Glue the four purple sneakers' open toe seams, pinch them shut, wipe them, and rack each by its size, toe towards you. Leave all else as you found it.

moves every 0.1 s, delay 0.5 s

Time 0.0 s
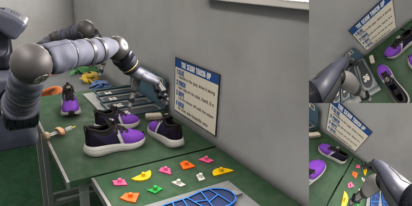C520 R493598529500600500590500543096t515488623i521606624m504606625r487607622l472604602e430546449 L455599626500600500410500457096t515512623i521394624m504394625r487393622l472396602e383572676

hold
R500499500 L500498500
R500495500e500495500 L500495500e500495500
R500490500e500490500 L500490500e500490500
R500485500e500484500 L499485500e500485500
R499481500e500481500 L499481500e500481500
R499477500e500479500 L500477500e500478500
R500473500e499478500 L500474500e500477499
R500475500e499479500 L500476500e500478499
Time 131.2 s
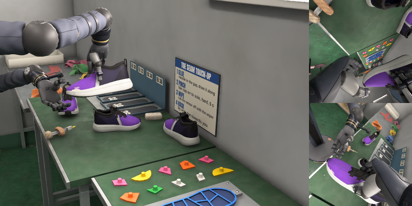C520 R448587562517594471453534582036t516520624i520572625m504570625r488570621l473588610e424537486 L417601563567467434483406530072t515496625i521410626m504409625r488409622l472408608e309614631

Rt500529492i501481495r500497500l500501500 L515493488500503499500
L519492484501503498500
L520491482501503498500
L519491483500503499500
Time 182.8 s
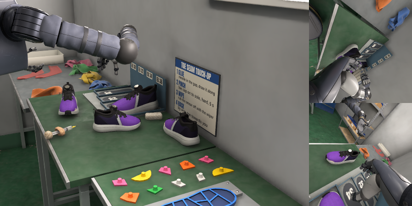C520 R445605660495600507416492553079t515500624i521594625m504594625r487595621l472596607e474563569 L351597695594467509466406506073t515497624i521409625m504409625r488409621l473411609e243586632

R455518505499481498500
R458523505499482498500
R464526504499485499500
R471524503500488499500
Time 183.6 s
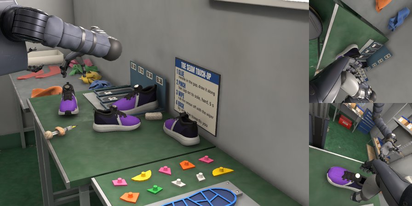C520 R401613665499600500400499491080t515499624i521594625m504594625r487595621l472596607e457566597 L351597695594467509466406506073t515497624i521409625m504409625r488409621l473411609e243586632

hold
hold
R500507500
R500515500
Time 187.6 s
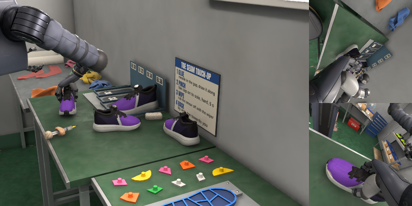C520 R392645666500600500402500480050t516513625i521579625m504576625r488577621l472577609e441579603 L351597695594467509466406506073t515497624i521409625m504409625r488409621l473411609e243586632

R514468500500505496500 L508500494
R521464501500508495500i499483496r500496500l500498500e521479495 L515500489500501500500
R527463501499511494500e523476494 L522501483500502500500
R531462501499512493500e522475493 L529502478500502500500
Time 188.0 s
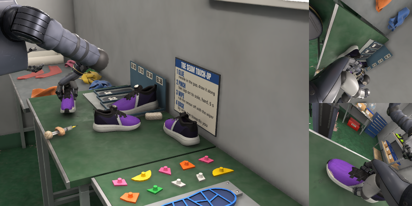C520 R393642666500600500402500480043t516517624i521576625m504573625r488574621l472575609e442579603 L351597695594467509466406506073t515497624i521409625m504409625r488409621l473411609e243586632

R533462502499513492500r500496499l500498500e520475493 L535503473500503500500
R533461502499513492500e518474493 L538503471500503500500e513509513
R533461502499513492500t501528493i500481496m501487497r500496499e516474494 L539503470500503500500e517512513
R534461502499513491500l501498500e514473494 L539502470500504501500e521515512
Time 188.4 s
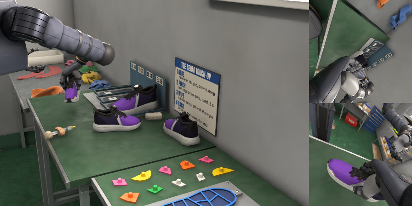C520 R398630667505600500401505487038t516519624i521574625m504571625r488572621l472573609e449572601 L354597693594467509466406506073t515497624i521409625m504409625r488409621l473411609e244586633

R534462502499513491500e512473495 L539502470500504501500
R531464502500512492500t501529492r501497500e510474496 L539503470500503500500
R527468502500510493500 L539503470500503500500
R521475501499508495500 L539503470500504501500
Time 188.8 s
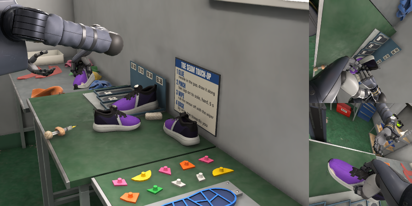C520 R414612667517598496402518508036t516521623i521573625m504570625r487570621l472571609e458562598 L371599681594466505466406508073t515497624i521409625m504409625r488409621l473411609e248589638

R515483501499506496500 L539503471500504501500
R509490501t501529491r500496499l500499500 L536503473500503500500
R503495501500501499500 L531502476500503500500
L524502481
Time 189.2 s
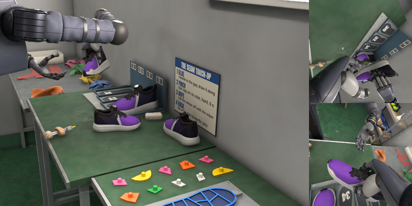C520 R427597668527596492407528524034t516520624i522570625m504568625r487568621l473569609e463550596 L386600669594466500466406509073t515497624i521409625m504409625r488409621l473411609e259597641

L517501487
L510501492500501500500
hold
L500500499
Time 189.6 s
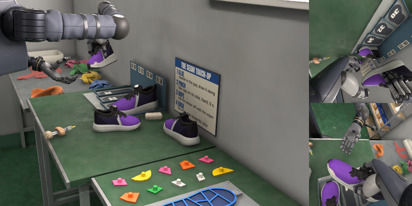C520 R435589669532594488412534532033t516521624i522570625m504568625r488568621l473568609e464545596 L404601655594466495467406511073t515497624i521409625m504409625r488409621l473411609e275608637

hold
hold
L505498500500501500500
L511496500
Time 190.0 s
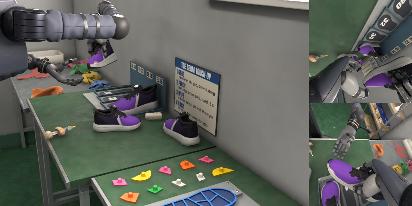C520 R435589669532594488412534532033t516521624i522570625m504568625r488568621l473568609e464545596 L411602650594466493467406511073t515497624i521409625m504409625r488409621l473411609e283613634

L520493500500502500500
L526491499500503499500
L528489499
L527490498500502499500
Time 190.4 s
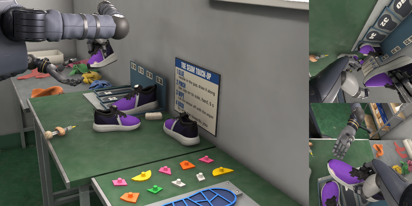C520 R435589669532594488412534532033t516521624i522570625m504568625r488568621l473568609e464545596 L411602650594467493467406511073t515497624i521409625m504409625r488409621l473411609e283613634

L523491498
L518493498500501500500
L512495498
L507497499
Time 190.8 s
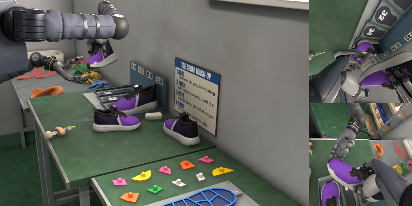C520 R435589669532594488412534532033t516521624i522570625m504568625r488568621l473568609e464545596 L419599650593466491467406512073t515497624i521409625m504409625r488409621l473411609e292614637

L503498499
hold
hold
hold
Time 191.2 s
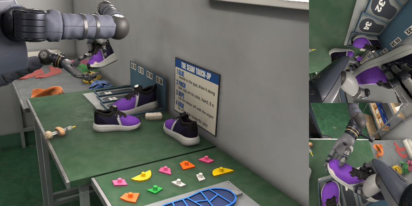C520 R435589669532594488412534532033t516521624i522570625m504568625r488568621l473568609e464545596 L429595649593465488467407513073t515497624i521409625m504409625r488409621l473411609e303615639

Lt500494500i500507500m500505500r500505500l499503500
Ll499503500
Lt500494500i500506500m500505500r500505500l499502500
Lt500495500i500506500m500505500r500505500l499498499
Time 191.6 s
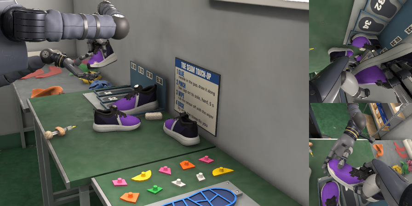C520 R435589669532594488412534532033t516521624i522570625m504568625r488568621l473568609e464545596 L431594649593465488467407513073t515497624i521409625m504409625r488409621l473411609e305615639

Lt500495500i500506500m500505500r500505500l499497498
Lt500495500i500506500m500505500r500505500l499495498
Lt500496500i500505500m500505500r500505500l499492498
Lt500496500i500505500m500505500r500505500
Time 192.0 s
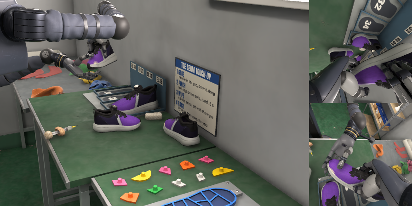C520 R435589669532594488412534532033t516521624i522570625m504568625r488568621l473568609e464545596 L431594649593465488467407513063t515492624i521415625m504413625r488414621l473417611e305615639

Lt500496500i500504500m500505500r500505500
Lt500501500i500499500m500505500r500505500
Lm500504500r500505500
Lm500504500r500505500
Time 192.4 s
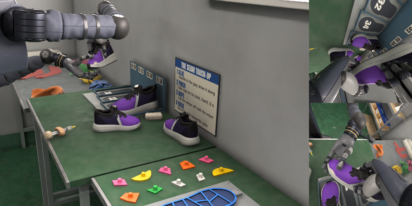C520 R435589669532594488412534532033t516521624i522570625m504568625r488568621l473568609e464545596 L431594649593465488467407513051t515487624i521422625m504419625r488419621l473417611e305615639

Lm500504500r500505500
Lm500504500r500505500
Lt500498500m500499500r500501500
Lt501485498i500507499m500502499
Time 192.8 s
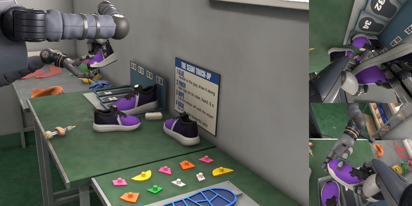C520 R435589669532594488412534532033t516521624i522570625m504568625r488568621l473568609e464545596 L431594649593465488467407513047t515486624i521423625m504425625r488426621l472410609e305615639

Lt502472494i499514498m500506498l500501500
Lt503465490i499518496m500510497
Lt503468491i499518496m500511497l500502501
Ri498483495r501497500l500499500 Lt504468490i500521495m501514496r500502500l500502501
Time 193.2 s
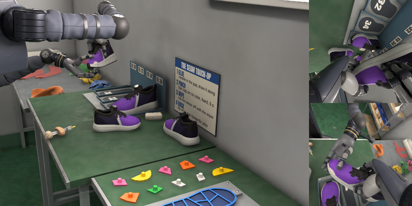C520 R435589669532594488412534532033t516521624i522570625m504568625r488568621l473568609e464545596 L431594649593465488467407513047t515487624i521423625m504429625r488431621l472410609e305615639

Lt504469491m501515496
Ll500501500
Li499518496l500499500
hold
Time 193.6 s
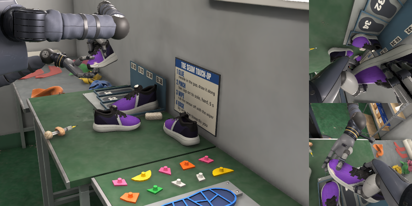C520 R435589669532594488412534532032t516521624i522570625m504567625r488568621l473568609e464545596 L431594649593465488467407513040t514481624i521424625m504427625r488431622l472411609e305615639

hold
Lt502469490i499519495m500516495r500504500
hold
Li499519495m501517495r500504500
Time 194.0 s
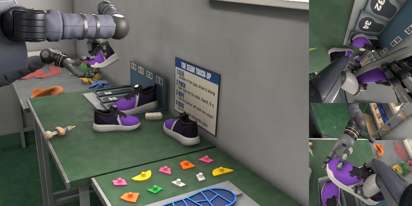C520 R435589669532594488412535532034t516520624i521571625m504568625r488568622l473568609e464545596 L431594649593465488467407513034t516478624i522428625m504429625r488432621l472414610e305615639

Lr500505498
hold
R500499500501501501500
hold
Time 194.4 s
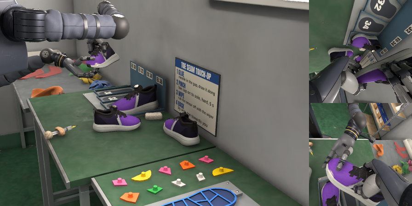C520 R435589669532594488412535532033t516520624i520570625m504567625r488568622l473569609e464545596 L431594649593465488467406513031t516476623i521430625m504430625r488433622l472412610e305615639

hold
hold
hold
R499499500
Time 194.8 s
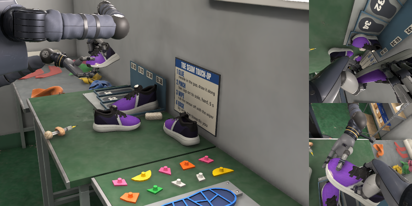C520 R435589669533594488412535532034t516520624i520571625m504567625r488568622l472569609e464545596 L431595649593466488467406513029t515475623i521432625m504432625r487436621l472412610e305615639

Rt499530491r500496499l502497499
hold
hold
Rl501498500
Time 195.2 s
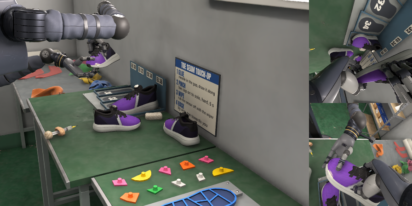C520 R435589669532594488412535533034t516520624i520571625m504567625r488568622l472570610e464545596 L431595649593466488467406513029t515475623i521432625m504432625r487436621l472412610e305615639

hold
hold
hold
Lt501470490m500515494r500502500
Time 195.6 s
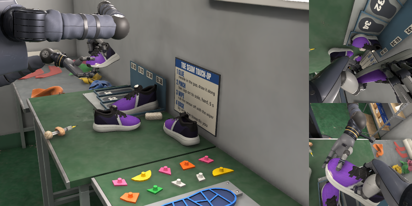C520 R435589669532594488412535533034t516520624i520570625m504567625r488568622l473570609e464545596 L431595649593466488467406513029t515475623i521432625m504432625r487436621l472412610e305615639

hold
hold
Lr501504499
hold
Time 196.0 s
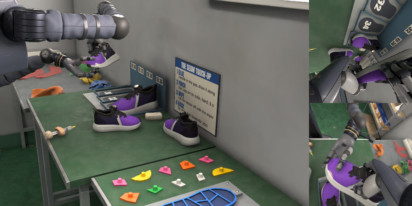C520 R435589669532594488412535533034t516520624i520571625m504567625r488568622l473571609e464545596 L431594649593466488467406513029t515475623i521432625m504432625r487436621l472412610e305615639

hold
R500499500500500500500t499516497i500492498m500495498r500498500l500499500
Rt500501500i500499500m500499500r500499500l500499500
Rt500499500i500501500m500501500r500502500l500502500
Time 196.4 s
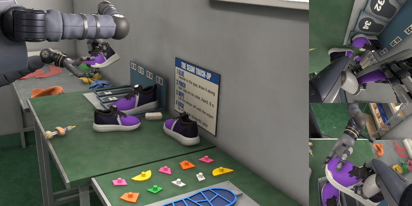C520 R435589669532594488412535533034t516520624i520571625m504567625r488568622l473571609e464545596 L431595649593466488467406513028t515475623i520432625m504432625r487435622l472412610e305615639

Rt500498500i500502500m500503500r500503500l500503500
Rt499498500i500503500m500504500r500504500l500505500 Lt502469489i500517494m501516494
Rt499495500i500507500m500510500r500509499l500508500
Rt499486499i500516499m500517499r500518499l500516500
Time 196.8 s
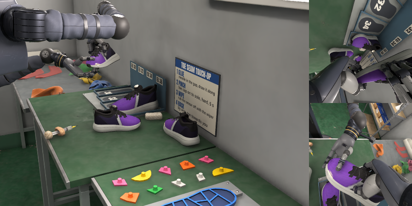C520 R435589669533594487412535532036t516519624i521571625m504568625r488568622l473571609e464545596 L431594649593466488467406513028t515475623i520432625m504432625r488436621l472412610e305615639

Rt499481500i500525498m500523499r500526498l500518498 Lt501478493i500514496m500513495
Rt499484500i500527497m500520499r500520500l500515496 Lt500480494i500513496
Ri500513499l500509496 Lt498478493i500516495r500501500
Rt500498500i500499501m500504500r500502500 Lt497474491i500518494r500502500
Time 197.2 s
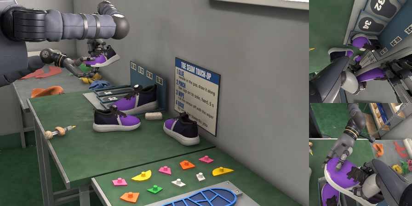C520 R435589669532594488412535533043t517515624i521575626m504571626r488572622l473574609e464545596 L431594649593465488467407513025t515473623i520433625m504434625r488437621l472412610e305615639

Ri500493502 Lt497473490i500519493m501511495
Ri500495501l499504498 L500499500501500500500t496474490
Lr500502500
hold
